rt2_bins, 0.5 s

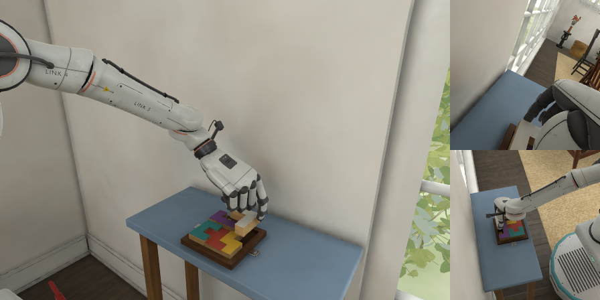R 613 -236 81, 21 -4 -98, -14 -99 2, 52, tips 22 16 177, 21 116 178, 9 64 89, -15 61 80, -31 60 73. Camera -11 -526 485, 83 47 -32, 49 -87 -1

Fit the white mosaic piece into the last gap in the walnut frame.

0 128 127 118 128 128 128 185 128 128 128 128 128 128 128 128 128 128 128 128 128 128 128
